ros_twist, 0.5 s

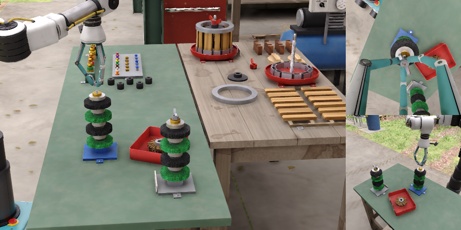R 488 -133 275, 0 0 -100, 98 17 0, 15, tips 0 -11 198, 13 8 199, -13 8 199. Base. Camera 890 -1899 947, -7 91 -41, 100 8 0

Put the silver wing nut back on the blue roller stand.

twist: {linear: {x: -0.004, y: -0.002, z: -0.012}, angular: {x: 0.00, y: 0.00, z: 0.00}}
gripper: {position: 0.012}
thumb: {thumb_x: 0.000, thumb_y: 0.000, thumb_z: 0.000}
index: {index_x: 0.000, index_y: 0.000, index_z: 0.000}
middle: {middle_x: 0.002, middle_y: 0.001, middle_z: -0.002}
cmd_vel: {linear: {x: 0.000, y: 0.000}, angular: {z: 0.000}}
